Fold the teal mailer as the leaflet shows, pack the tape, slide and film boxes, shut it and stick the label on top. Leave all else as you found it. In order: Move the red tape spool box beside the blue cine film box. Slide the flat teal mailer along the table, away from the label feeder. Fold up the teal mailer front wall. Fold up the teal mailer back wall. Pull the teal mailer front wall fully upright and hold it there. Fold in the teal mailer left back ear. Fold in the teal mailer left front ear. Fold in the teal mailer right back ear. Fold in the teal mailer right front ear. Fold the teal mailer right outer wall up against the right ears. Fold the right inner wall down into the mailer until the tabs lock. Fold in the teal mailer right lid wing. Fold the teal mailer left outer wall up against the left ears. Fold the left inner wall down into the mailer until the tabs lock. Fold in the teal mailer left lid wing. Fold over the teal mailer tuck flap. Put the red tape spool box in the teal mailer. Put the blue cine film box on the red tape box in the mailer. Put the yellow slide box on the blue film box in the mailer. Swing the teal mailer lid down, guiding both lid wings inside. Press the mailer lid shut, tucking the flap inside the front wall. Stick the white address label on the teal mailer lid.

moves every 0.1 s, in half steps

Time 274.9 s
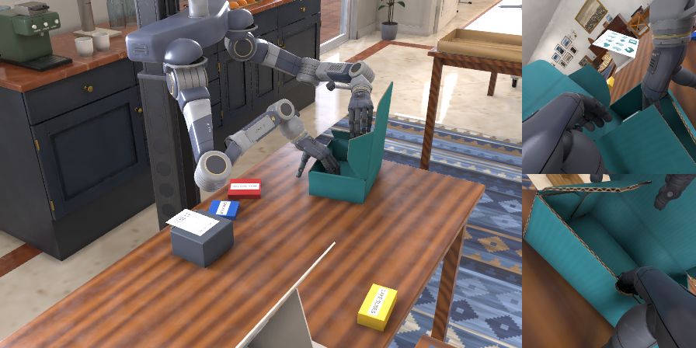C529 R537711625500600492597498477096t515488623i521606624m503606625r488607622l472604602e460681577 L567684639500590456523543587074t515500624i521412625m504412625r488411621l472410608e541668750

Rm503486504 L473524440508502499500t502488501
L480550452508502499500t503487501
L494566476510502498500
L501564497510502498500t501497500
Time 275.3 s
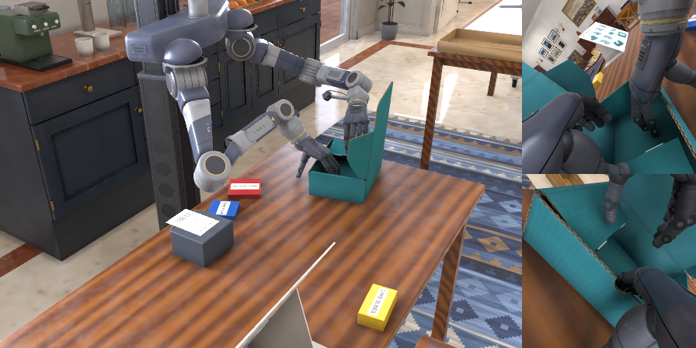C529 R537711625500600493597498477096t515488623i521606624m504607625r488607622l472604602e460681577 L563693632501593463526536590060t517486625i521412625m504412625r488411621l472410608e543667743

L503540503t500501500
L502510504498500501500t500504500
L505472506488498503500t499506500e497500519
L510442517476494506500t499507500e493506532
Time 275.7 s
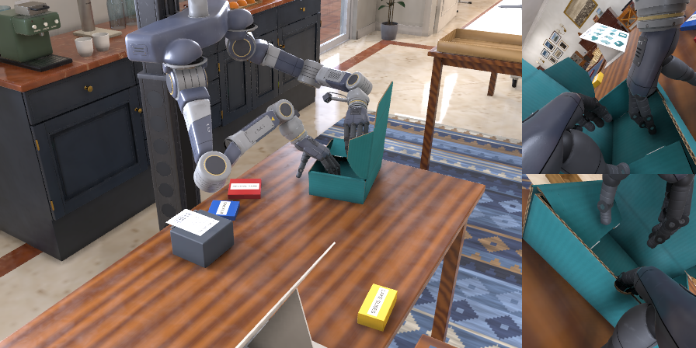C529 R537711625501600493597498477096t515488623i521606624m504607625r488607622l472604602e460681577 L564691633500591459525540588062t516488625i521412625m504412625r488411621l472410608e542668744

L519426537471492509500t499507500
L527428556469490510500t499506499
L534442570467490510500t499505499
Rm502486505 L537460582469494510500e459536545
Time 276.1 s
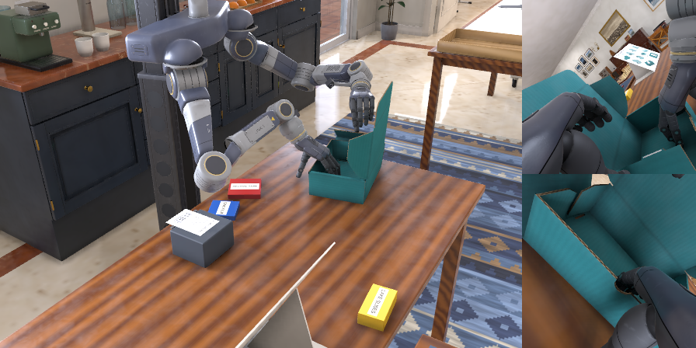C529 R537711625500600493597498477096t515488623i521606624m504607625r488607622l472604602e460682577 L570676645498579438515561578070t515496624i521412625m504412625r488411621l472410608e536674754

L540492589473500508500t499502500e460534533
L542522588476506506500t499500500e464534518
L541548585480512505500t500498500e475528503
L541562580482516504500e491512495
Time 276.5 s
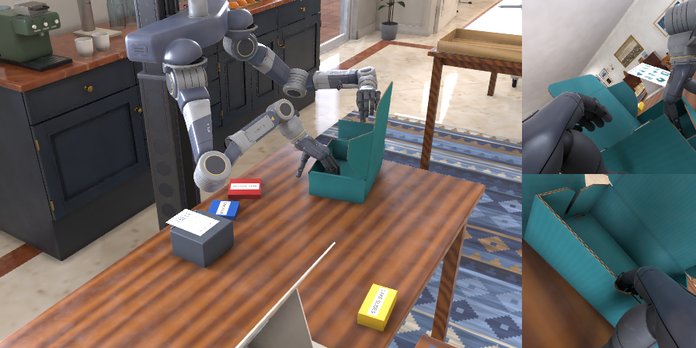C529 R537711625501600493597498477096t515488623i521606624m504607626r488607622l472604602e460682577 L578681664491567426517574565069t515496624i521412625m504412625r488411621l472410608e528682758

Rm502485503 L536560569486516502500
L527550554489514500500
L515530528
hold
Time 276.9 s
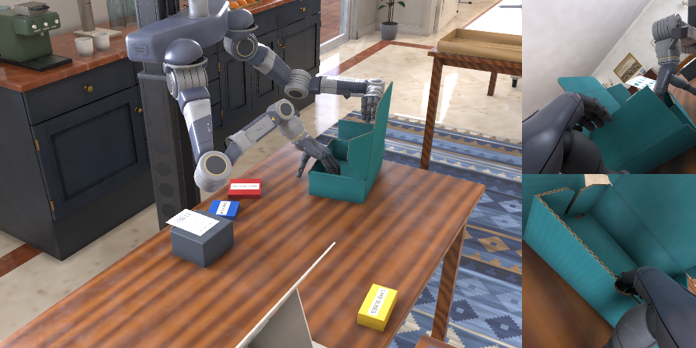C529 R537711625501600493597498477096t515488623i521606624m504606625r488607622l472604602e460682577 L582689674485561422521579558069t515495624i521412625m504412625r488411621l472410608e529682756

hold
Rm501487503 L501508497
L502532495499500503500
L500552489
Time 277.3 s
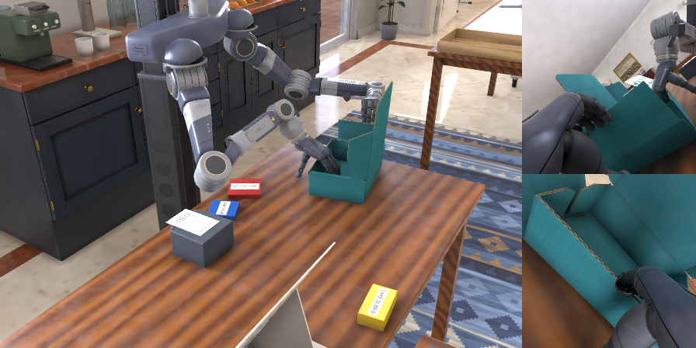C529 R537711625500600493597498477096t515488623i521606624m504606625r488607622l472604602e460681577 L582693673485561422520579558069t515495624i521412625m504412625r488411621l472410608e529682755

L490542469498500501500
L480518452e496510486
Rm502487504 L476506443e496508491
L476502443
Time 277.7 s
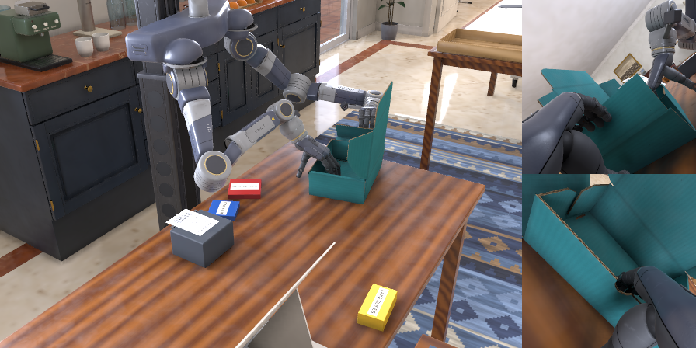C529 R537711625500600493597498477096t515488623i521606624m504606625r488607622l472604602e460681577 L578696663485560422520580557069t515495624i520411625m504412625r488411621l472410608e528685752

L477496445498500501500i501500500
L477490445
L477488445502500499500
L478488446505500498500
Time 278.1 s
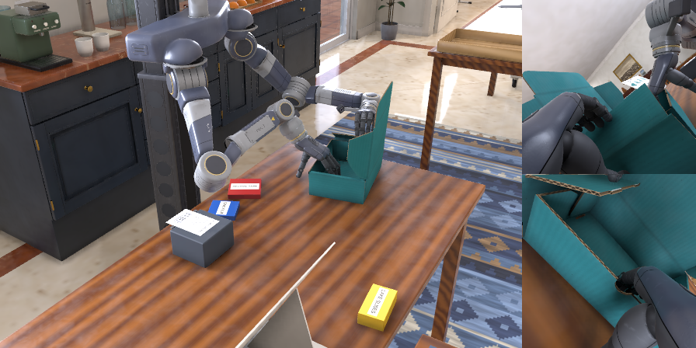C529 R537711625500600493597498477096t515488623i521606624m504606625r488607622l472604602e460681577 L573693652484561422521579557069t515495624i521412625m504412625r488411621l472410608e528687748

Rm502487504 L487494466
hold
Lt500498501
hold
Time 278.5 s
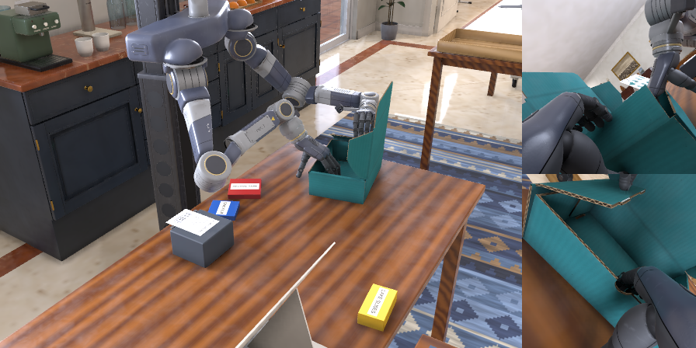C529 R537711625500600493597498477096t515488623i521606624m504607625r488607622l472604602e460681577 L572693649485562423521578558070t515496624i521411625m504412625r488411621l472410608e528687747

L501506497i500505500m500504500r500504500l500507501e502496505
Rm503487504 L504516494503496497500t500499500m500505500r500505500l500508501e502496505
L509528491507494492500t501500500i500506500m500505500r500505500
L507530492511496491500i500506500m500505500r500505500l500505500
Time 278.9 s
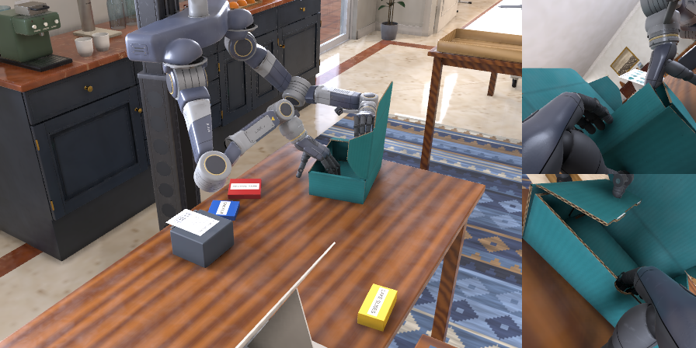C529 R537711625500600493597498477096t515488623i521606624m504607625r488607622l472604602e460681577 L573696648489565425522576562064t515496624i521416625m504417625r488416621l472418609e528687747

L504526494516498493500i500501500m500505500r500505500l500504500
Rm502486504 L500524496520500491500m500505500r500505500l500504500
L500524496524500489500t500499500i499501500m500501500r500505500l500501500
L500522496524498489500t500492500i499505500m500501500
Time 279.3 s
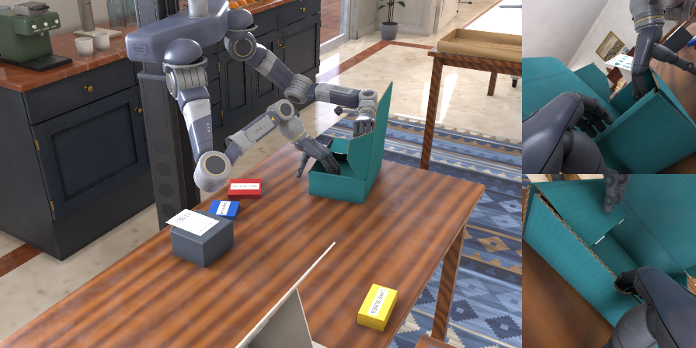C529 R537711625500600493597498477096t515488623i521606624m505607625r488607622l472604602e460681577 L573700648493575434526565571062t515496625i521417625m504420625r488422622l472422609e530684748

L500520496523498487500
Rm501486504 L499518498520496486500t500493500i500505500m500503500r500502500l500502500
L499520498519494485500r500502500e508484518
L499520498519494483500r500501500
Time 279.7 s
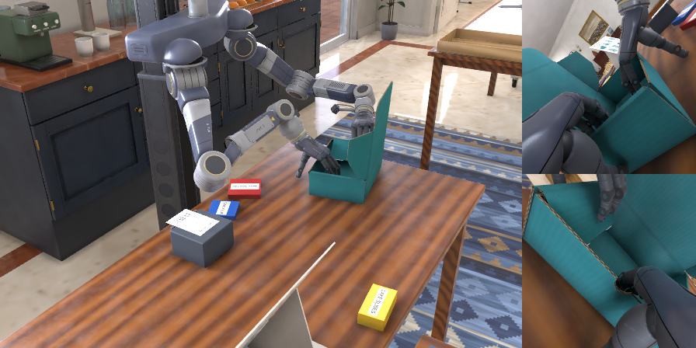C529 R537711625500600493597498477096t515488623i521606624m504607625r488607622l472604602e460681577 L573704648505585447531549582051t515487625i521421625m504422625r488424622l472423609e532681751

L500520500518496481500t500495500i500507500m500505500r500501500l500504500
L500518500517496479500t500494499i500507499m500506499l500505500
L498518501517494479500t500493499i500508499m500506499r500501500l500505500
L498522501516492477500t500492499i500508499m500506499r500501500l500504500
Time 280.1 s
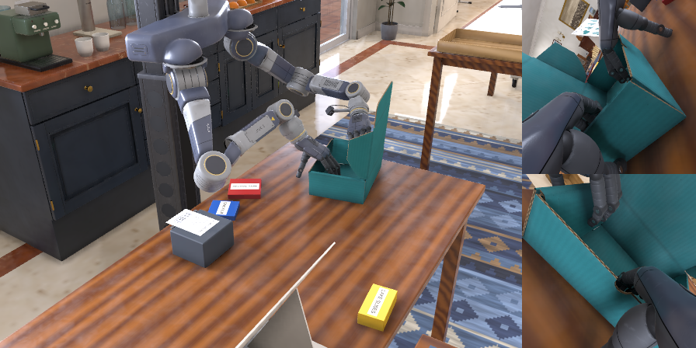C529 R537711625500600493597498477096t515488623i521606624m504607625r488607622l472604602e460681577 L573707649518588457533536587040t516481624i521426625m504426625r488425622l472428609e532679754

L499522503515494476500t500492499i500508499m500506499r500501500l500504500
L499516503514496474500t500492499i500508499m500506500r500502500l500504500e507480516
L499512503515496469500t500493499i500508499m500506500l500504500
L499512507518496461500t500493499i500508499m500506500r500502500l500504500
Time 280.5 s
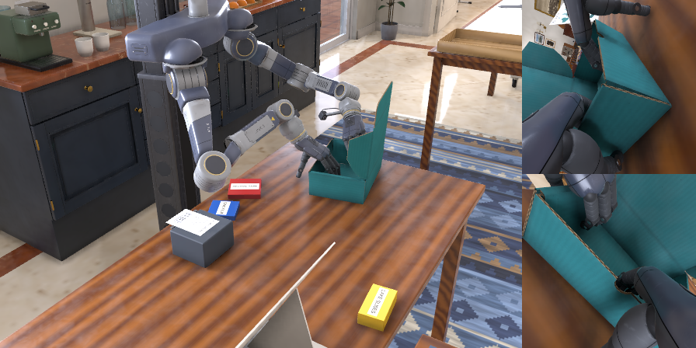C529 R537711625500600493597498477096t515488623i521606624m504607625r488607622l472604602e460681577 L573709649538587467536519592025t516472623i521432624m504432625r488427621l472433609e533676757

L500512511518496457500t500493499i500510499m501507499r500502500l500504500
L504512509514496472500t501493498i500512498m501508498
L506512508507498490500i500514497r500502500
Rm501485504 Lt500493498i500515497m500509497r500502500
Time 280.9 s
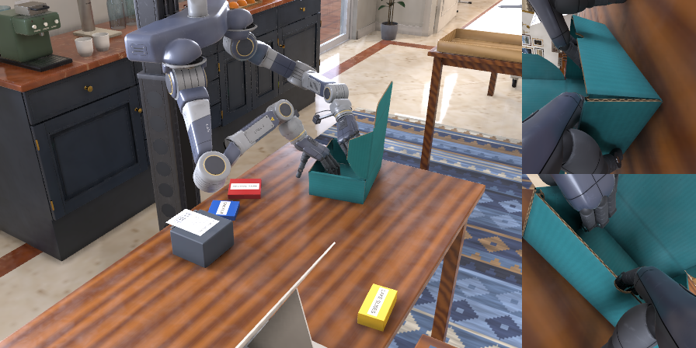C529 R537711625501600493597498477096t515488623i521606624m505607625r488607622l472604602e460681577 L573708650556579474537504593023t516468622i521430625m504432626r488430621l472437609e534674759

Rm501484504 L509514509t500492498i500515496r500502500
Lt500491497i500516496r500502500
Rm500484504 Lt501490497m501509497r500503499
Lt501489497i500517496
Lt501488496i500517495m501510496r500502500
Lt501487496i500518495
Lt501487495i500519495m500511496r500502500
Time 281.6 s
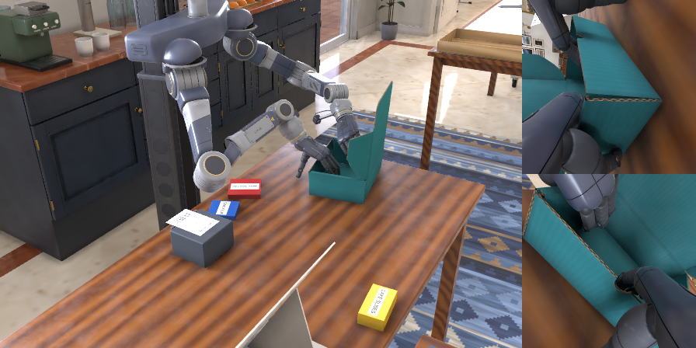C529 R537711625501600493597498477096t515488623i521606624m504607625r488607622l472604602e460681577 L573708650556579474537505593021t516468622i521431625m504432626r488434621l472437609e533675759

Lt501486495r500502500
L509512509t501485494i499520494r500503500
L507506510504498500500t501484494m501512496
Rm501483504 L507502510t502483493i500521493r500503499
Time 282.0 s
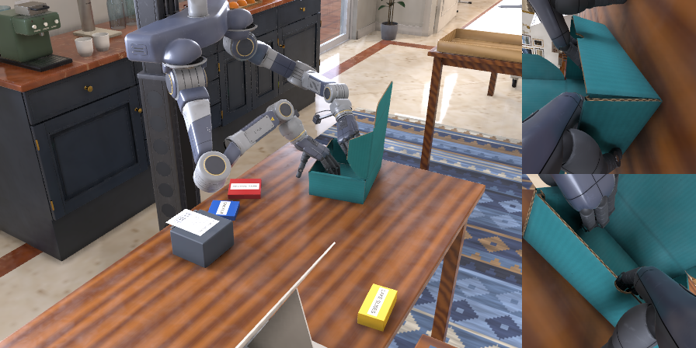C529 R537711625501600493597498477096t515488623i521606624m504607625r488607622l472604602e460681577 L573708650556579474537504593021t516467622i520431625m504432626r488435621l472437609e534674759

Lt502482493m501512495r500504499
Lt501481493i500521493
Lt501478491i499523493m500514495l501502500
Lm500513496r500503499l501504500
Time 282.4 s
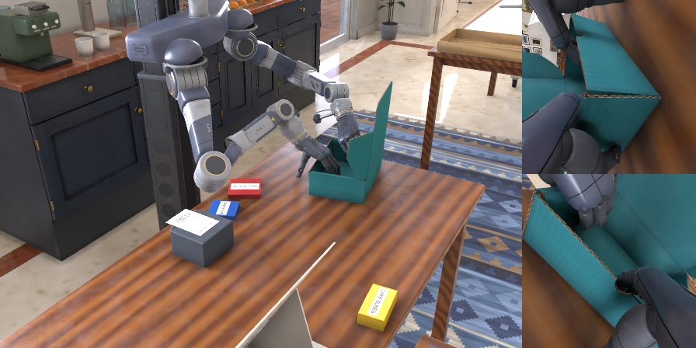C529 R537711625501600493597498477096t515488623i521606624m504606625r488607622l472604602e460681577 L574708650556579475536503593011t517463621i521438624m504438624r488438621l472438609e534674759

Lt501479491i499519494m500512496r500503499l500505500
Rm501485504 Lt501480492i499515495m501510497l500505500
Lt502479491i499516495m501510497l501503499
Lt502478490i499517494m501511496l501503499
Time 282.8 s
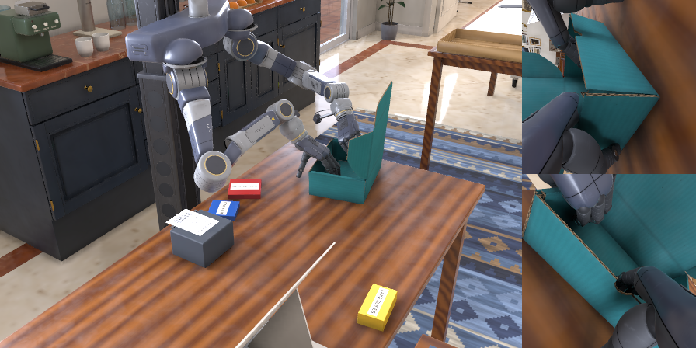C529 R537711625500600493597498477096t515488623i521606624m504606625r488607622l472604602e460681577 L574709651556579476536503593004t516462621i520443624m504442624r487440620l472441610e534674759

Lt502476489i499518493m500512495
L503508501
L503512501
hold
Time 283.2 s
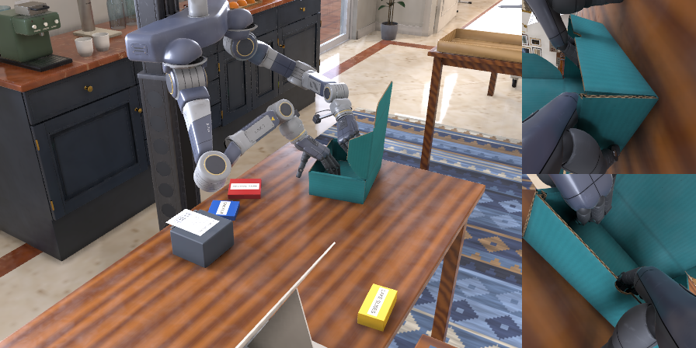C529 R537711625500600493597498477096t515488623i521606624m504607625r488607622l472604602e460681577 L573709651556579475536503593004t515462622i518444625m503443625r488440620l472442609e534674759

hold
Rm502484504 L505510502
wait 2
L505520502t503478490i502516493m502510496
L505530502t502482493i502514495m502509497r500500501
L505540502t502485494i502512495l501501500
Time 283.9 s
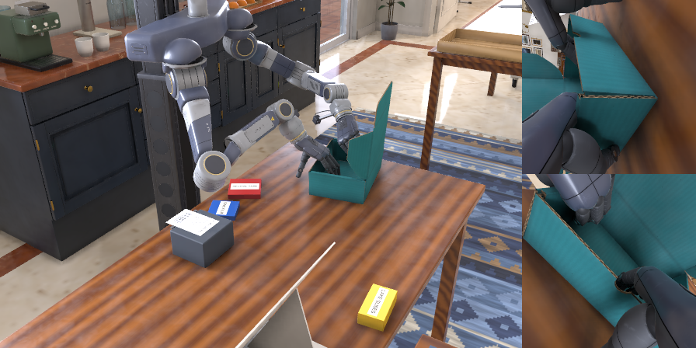C529 R537711625500600493597498477096t515488623i521606624m504607625r488607622l472604602e460681577 L573709651557578475536504593004t514462622i519444625m504443625r488440620l472442609e533675759

L505546502t503485495i501511496m501508497l501502499e496508500
L505546502t504486495r500501500
Rm501482504 Lt504487496i500509497m500507498
Lt504487496m500506498l501501500
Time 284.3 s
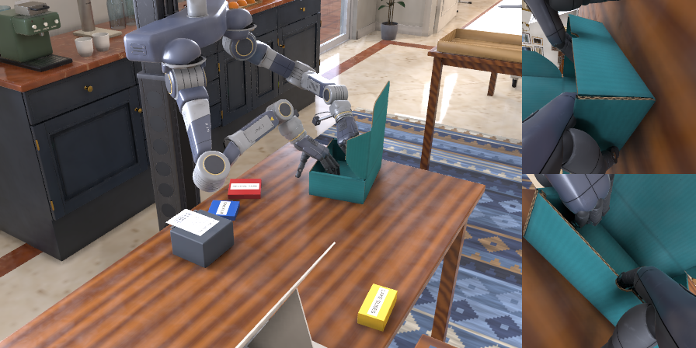C529 R537711625501600493597498477096t515488623i521606624m504608625r488607622l472604602e460681577 L573710650556579475536504593004t513464622i521445625m504444625r488441621l472442609e533675759

hold
Rm501481503 L506540504t503491497i500506498m500504498l501500500
L506528504t501497499i500502499m500501499
L506514504t500501500i500499500m500499500r500499500l500499500
Rm501481503 L506506504t500502500i500498500m500498500r500497500l500498500
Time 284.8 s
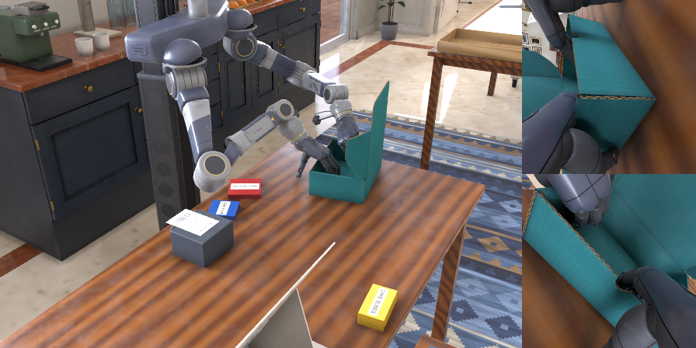C529 R537711625501600493597498477096t515488623i521606624m504606625r488607622l472604602e460682577 L573710651556580476536503593007t512465622i521443625m503442626r488440621l472441609e534674759

L505496502t500503500i500497500m500497500r500496500l500498500
Rm501482504 L498472505t500504500i500497500m500497500r500495500l500496500
L489446509t501513502i500486500m501487500r500489501l499488500
Rm501483504 L483432512t502521502i500475499m501481499r500487501l500481500
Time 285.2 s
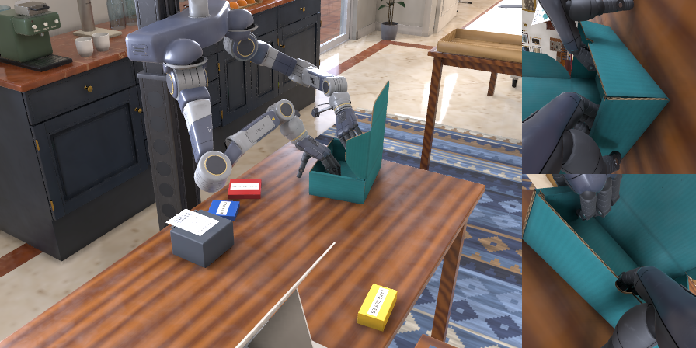C529 R537711625500600493597498477096t515488623i521606624m504605625r488607622l472604602e460681577 L572703652556579476536503593020t513471623i521436625m504436626r487434621l472435609e534672761

L487432515496496502500t502527501i500472499m501471498r500481501l500475499e508470518
Rm501483504 L506446528482484513500t502524501i500474500m500473499r500477501l498475496
L527462545465472525500t501525498i500482500m500475500r500472500l500479493
L543480555453462532500i500490500r500480499l501487494
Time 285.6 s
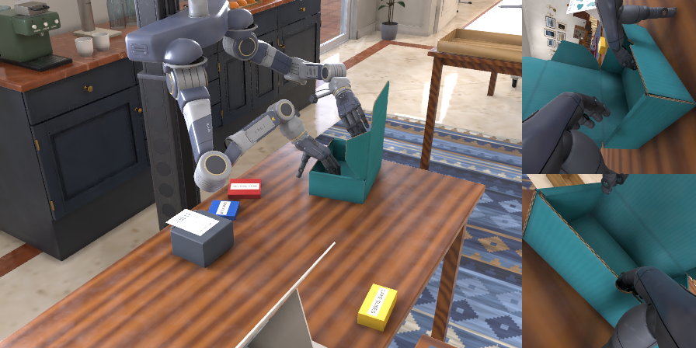C529 R537711625500600493597498477096t515488623i521606624m504606625r488607622l472604602e460681577 L574690660551581469520524595093t515507624i521400625m504398625r487400623l471400604e530673767

L552494558449458534500r500489499
Rm502484504 L554500557449458534500i500496499e422562518
L554500557449456534500t500501500i500496499e428556506
Rm502484505 L556498556449456534500e435552492
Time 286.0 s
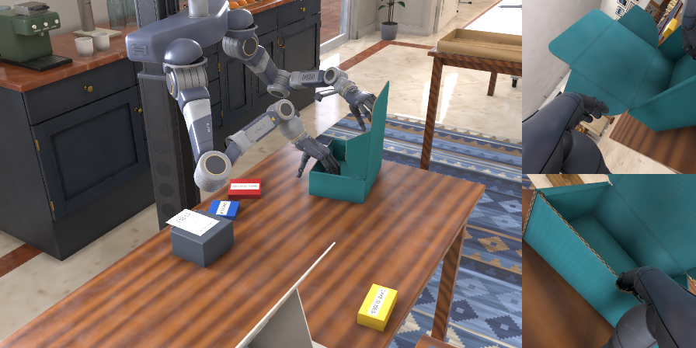C529 R537711625500600493597498477096t515488623i521606624m504606625r488607622l472604602e460681577 L586689672543577453479559578096t515513623i521394624m504394625r487393622l472397602e513687771

L560498545450460531500e454542481
L576494507464470523500e511510475
L585490466482482513500e563480469
L560488433494494505500e573472467
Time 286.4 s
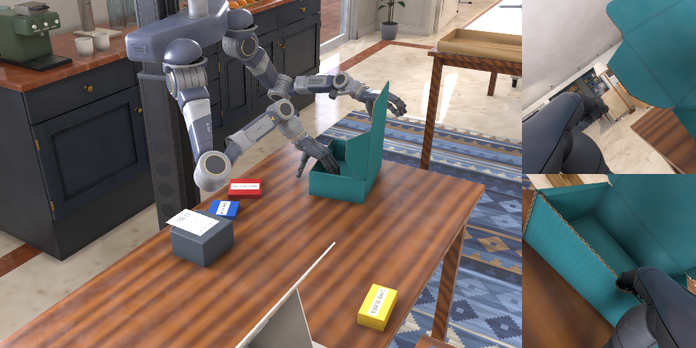C529 R537711625501600493597498477096t515488623i521606624m504606626r488607622l472604602e460681577 L601686671541572444456570557096t515513623i521394624m504394625r487393622l472397602e513690766

Rm502483503 L523492426e553482467
L484496446e516500477
Rm502484503 L459500472e483516492
L445500501e460528503
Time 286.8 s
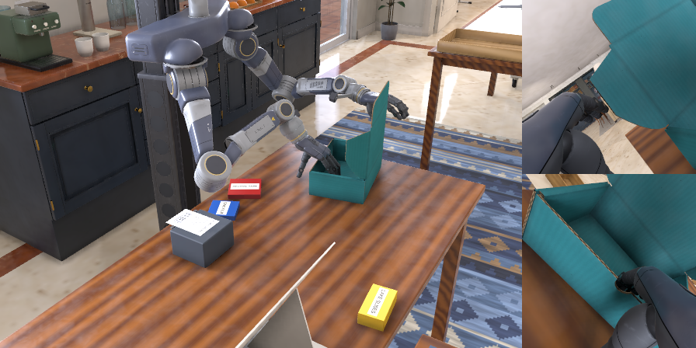C529 R537711625501600493597498477096t515488623i521606624m504605625r488607622l472604602e460681577 L597685662541572444457570557096t515513623i521394624m504394625r487393622l472397602e518690761

L440500518e448530511
Rm502485503 L439500521500500500500e445528510
L436498514500502500500e448526506
L436494500500508500500
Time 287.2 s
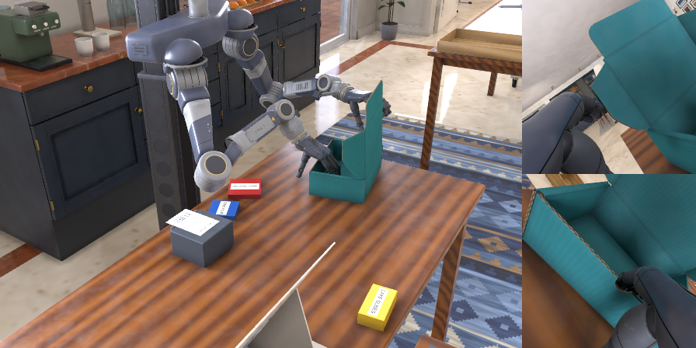C529 R537711625500600493597498477096t515488623i521606624m504606625r488607622l472604602e460681577 L583684666541571443457570557096t515513623i520394624m504394625r487393622l472397602e505696763

Rm501485504 L441492487500518500500
L460494474503530501500i501500500
Rm501485504 L483496466503540501500
L501496464500544500500i502499500
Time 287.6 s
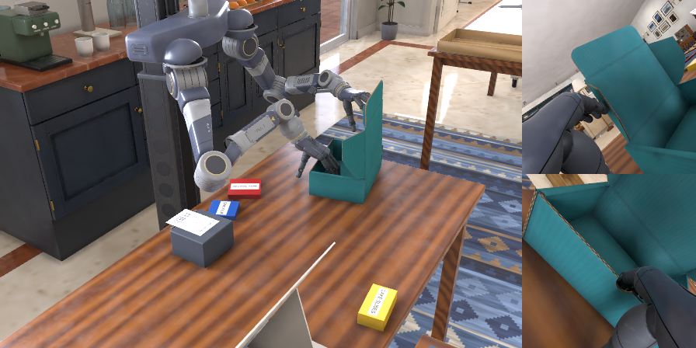C529 R537711625500600493597498477096t515488623i521606624m504606625r488607622l472604602e460682577 L576682661527572436472570566096t515513623i519396625m504394625r487393622l472397602e509692767

Rm502485504 L514498463500544500500
L517498459500544500500
L518496461500540500500i502497499
L512498473498526501500i502496498
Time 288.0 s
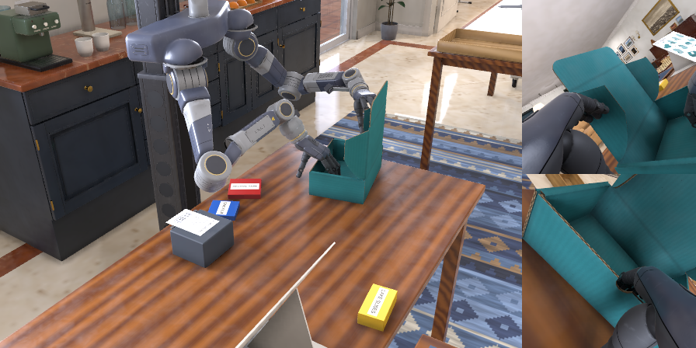C529 R537711625500600493597498477096t515488623i521606624m504606625r488607622l472604602e460682577 L579681654508572431491569571096t515513623i521395625m504395625r487393622l472397602e524685760

L503502492500506500500m500499500
L486506517502484499500i500498499m500497500
L473508538502468499500i499498499e442518552
Rm502486504 L459504554503466501500
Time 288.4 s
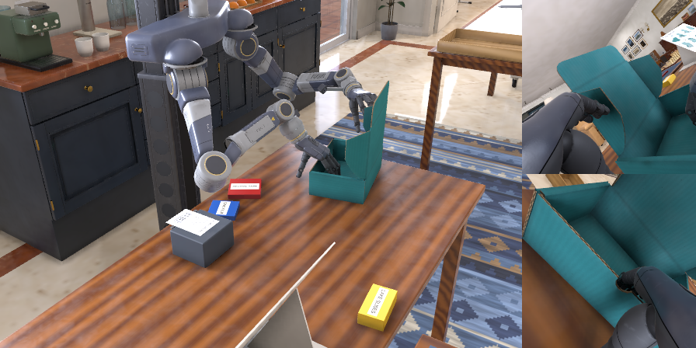C529 R537711625500600493597498477096t515488623i521606624m504606625r488607622l472604602e460681577 L577681657514572432485570570096t515513623i521397625m504393625r487394622l472397602e519687764

L445502558505474502500i500496499
L442500551508480503500i500494498
L450500540508484503500i500496499
L471502524i501500500
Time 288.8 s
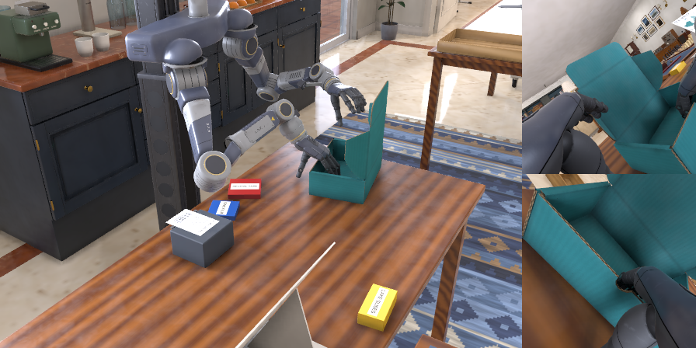C529 R537711625500600493597498477096t515488623i521606624m504607625r488607622l472604602e460681577 L564680670524575438472566569096t515513623i521393624m504393625r487394622l472397602e503691774

Li500501500
hold
hold
L502504499500500500500
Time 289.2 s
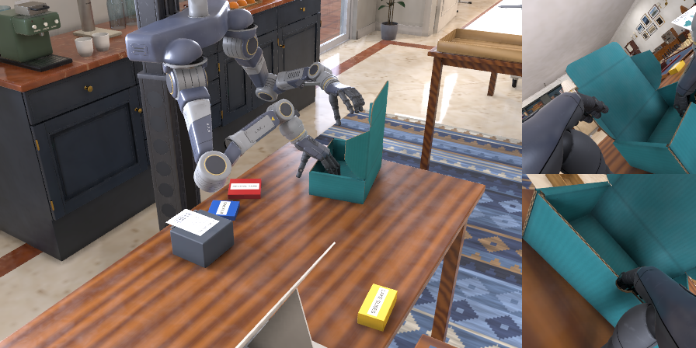C529 R537711625500600493597498477096t515488623i521606624m504607625r488607622l472604602e460681577 L564680670524575438472566570096t515513623i521394624m504393625r487394622l472397602e501691774

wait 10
Rm502485504
hold
hold
hold
hold
hold
hold
hold
hold
L496478477500494500500
L488450455497486499500
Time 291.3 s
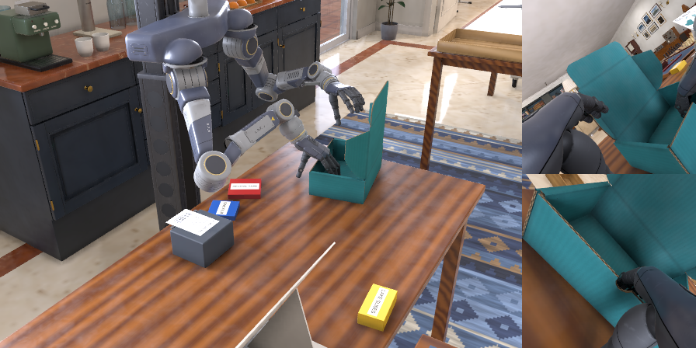C529 R537711625500600493597498477096t515488623i521606624m504607625r488607622l472604602e460681577 L564678669525575439470566569096t515513623i521394624m504393625r487394622l472397602e503690774

L483426438497480497500
L480414428497476497500
L481408423495474498500
L487406423494472496500
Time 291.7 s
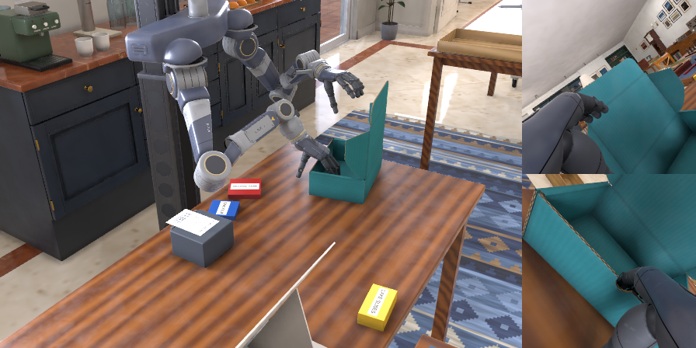C529 R537711625500600493597498477096t515488623i521606624m504607625r488607622l472604602e460681577 L560660654536573442461568562096t515513623i521394624m504393625r487394622l472397602e518691759

Rm501484504 L510416425491476495500
L537432426488482492500
L566460437488490492500m500501500e547462448
L587484450490498492500
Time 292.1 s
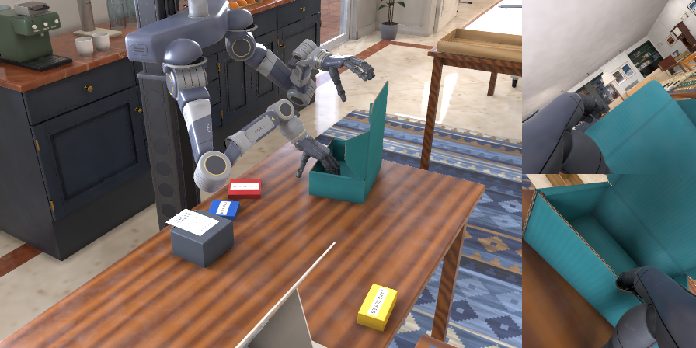C529 R537711625501600493597498477096t515488623i521606624m504607625r488607622l472604602e460681577 L567644639547567443456574551096t515513623i521394624m504393625r487394622l472397602e533683741

L582510463492500493500
L561530475495500494500
L526540488
L495540502501500502500
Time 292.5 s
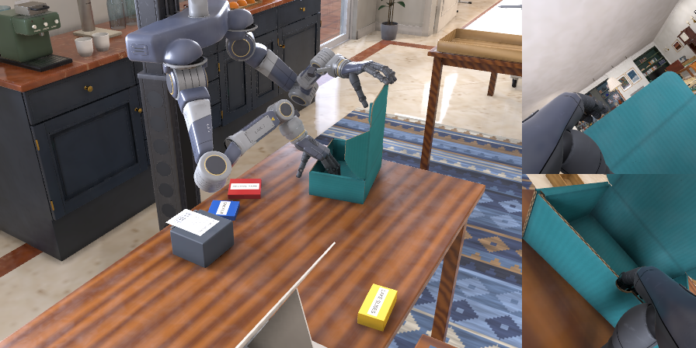C529 R537711625501600493597498477096t515488623i521606624m504606625r488607622l472604602e460681577 L579648634549563440460578548096t515513623i521394624m504394625r487393622l472397602e533683739

Rm502485505 L467530515503500503500
L451522522506500504500i500504502
L445520525507500506500i500507503
L445520523508500507500i500510504e488510512
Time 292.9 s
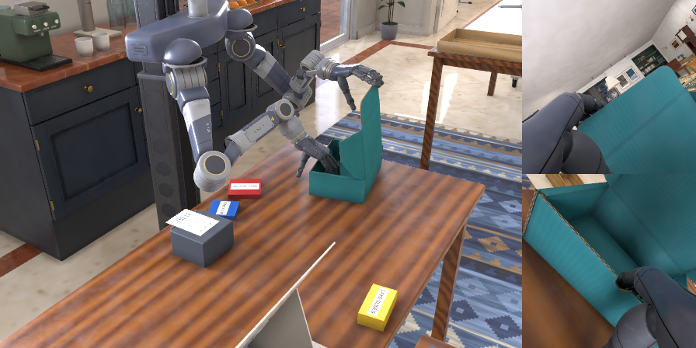C529 R537711625501600493597498477096t515488623i521606624m504607626r488607622l472604602e460681577 L570651638548565441458576549096t515513623i521386621m504394625r487393622l472397602e527689741

Rm502484503 L446526522508500507500i500512505e486510513
L449530523510500507500i500513505
L451538522510500508500i500515505
R492538501 L454546521510500508500i500515505
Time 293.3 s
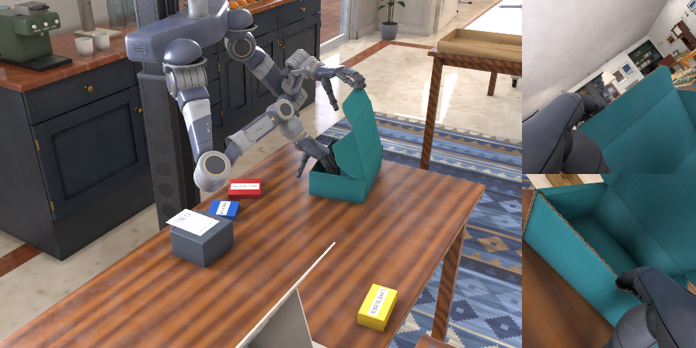C529 R537711625501600493597498477096t515488623i521606624m504607625r488607622l472604602e460681577 L558654643546568443456573552096t515513623i522389622m504394625r487393622l472397602e522693744

L464558516513500509500i500516505
L474566512514500511500i499514504
Rm501485503 L489570505511500510500
L507570497e460520514
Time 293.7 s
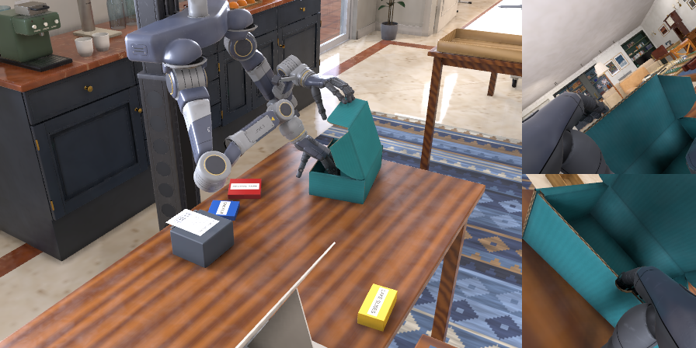C529 R537711625501600493597498477096t515488623i521606624m504606625r488607622l472604602e460681577 L551665646543574448452567556096t515512623i522396625m504394625r487393622l472397602e512699745

L529562487500500500500e466514513
L546550479495500494500i499506501
L555542475490500492500i500501500r500501500
L554540473488500492500i500492498
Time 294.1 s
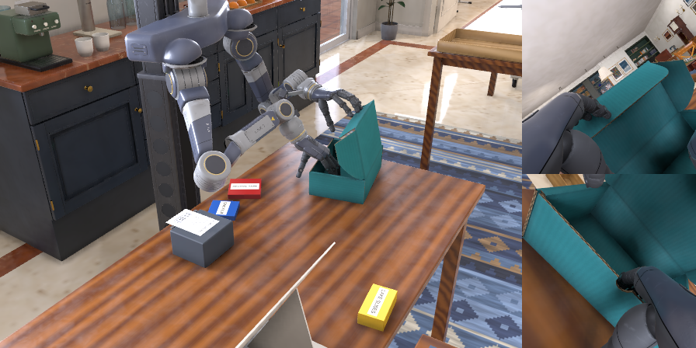C529 R537711625500600493597498477096t515488623i521606624m504607625r488607622l472604602e460681577 L557672644546570445455572553096t515512623i521405627m504390624r487389621l472397602e504702747

L538530483493500494500i500490498m500505502r500505501
L516516493m500506501
L492490506508500507500m500505501r500505501
L472466515516500515500i500499500m500505501
